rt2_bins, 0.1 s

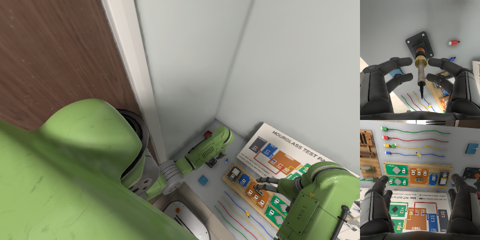R 416 -190 234, 0 0 -100, 0 100 0, 126, tips 18 -74 147, 18 74 147, -18 74 147, -18 -74 147. L 466 109 83, 1 0 -100, 86 -50 0, 28, tips 18 22 131, 18 -22 130, -18 -21 130, -18 21 131. Base. Camera 90 51 834, 48 43 -77, 66 -75 0

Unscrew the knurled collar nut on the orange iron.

0 128 128 128 128 128 128 0 128 128 128 128 128 128 128 128 128 128 128 128 126 131 128 128 128 84 199 128 128 128 128 128 128 128 128 128 128 128 128 128 128 128
